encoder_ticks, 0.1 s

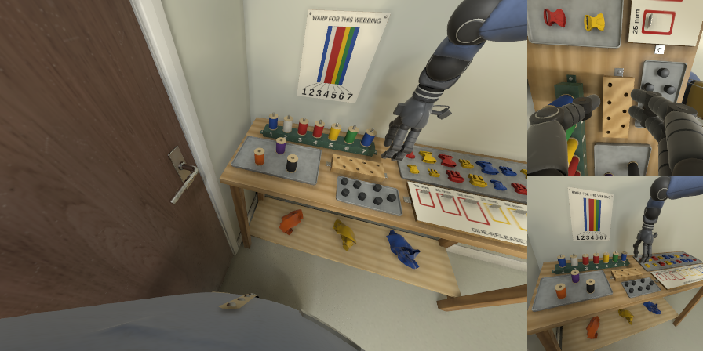R joints 130 40 -129 112 -68 24 -22, 718 -266 124, -1 1 -100, -100 3 1, 48, tips 0 -36 176, 15 35 178, -15 34 178. Torso joints 590. Base. Camera 131 16 542, 63 19 -76, 28 -96 -1
3527,2499,577,3318,1272,2319,1792,48,0,-36,176,15,35,178,-15,34,178,590,0,0,2048

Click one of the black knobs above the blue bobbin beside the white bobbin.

3538,2545,569,3396,1272,2288,1820,48,0,-36,176,15,35,178,-15,34,178,589,0,0,2048
